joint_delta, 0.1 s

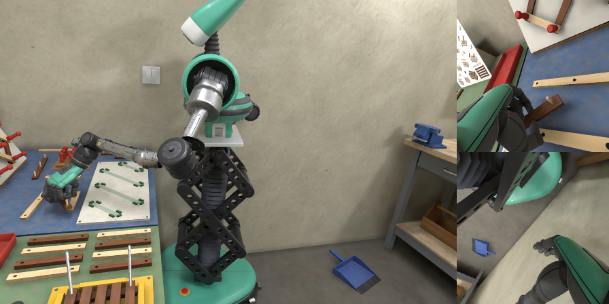R joints -55 10 0 132 0 -109 0, -55 -262 -18, -94 -18 -28, 29 -4 -96, 96, tips 15 -12 123, 21 106 124, 4 106 125, -13 107 122, -28 104 102. L joints 22 49 -36 104 12 -80 79, 492 325 35, 2 1 -100, -75 -66 -2, 7, tips 18 -30 106, 18 -62 108, 6 -44 67, -10 -41 60, -21 -40 55. Torso joints 316. Base. Camera 70 1205 557, -12 -93 -34, -99 9 9

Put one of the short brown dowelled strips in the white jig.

Rt500500500i500500500m500500500r500500500 L417541521603485432594497t500499499i501504498m500500500r500500500l500500500
